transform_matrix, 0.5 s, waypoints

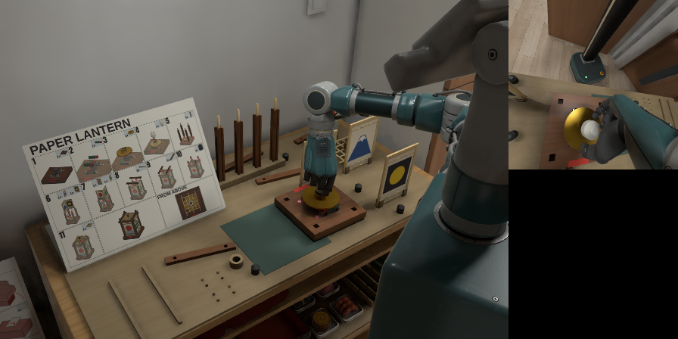R 427 -476 113, 20 -28 -94, -54 77 -34, 33, tips 15 14 124, 15 79 126, 6 44 74, -10 40 66, -21 39 59. Base. Camera 28 486 881, 43 -69 -58, -85 -53 0
matrix: -0.821 -0.536 0.197 0.427 -0.571 0.771 -0.281 -0.476 -0.001 -0.343 -0.939 0.113; gripper: 0.033; thumb: 0.015 0.014 0.124; index: 0.015 0.079 0.126; middle: 0.006 0.044 0.074; ring: -0.010 0.040 0.066; little: -0.021 0.039 0.059
base: 0.000 0.000 0.000

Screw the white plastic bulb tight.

matrix: -0.822 -0.535 0.196 0.427 -0.569 0.772 -0.281 -0.477 -0.001 -0.343 -0.939 0.113; gripper: 0.019; thumb: 0.015 0.023 0.124; index: 0.015 0.070 0.126; middle: 0.006 0.044 0.073; ring: -0.010 0.040 0.065; little: -0.022 0.039 0.059
